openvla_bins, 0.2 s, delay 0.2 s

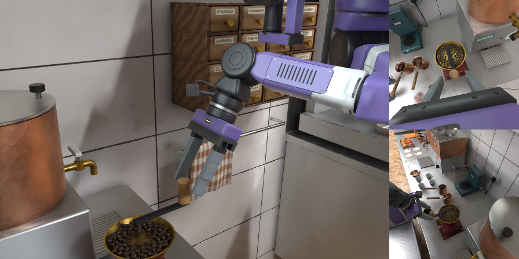R -11 107 714, -42 90 7, -52 -31 80, 62. Camera 630, 1 -93 -36

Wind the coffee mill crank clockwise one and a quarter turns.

138 101 124 128 128 128 185
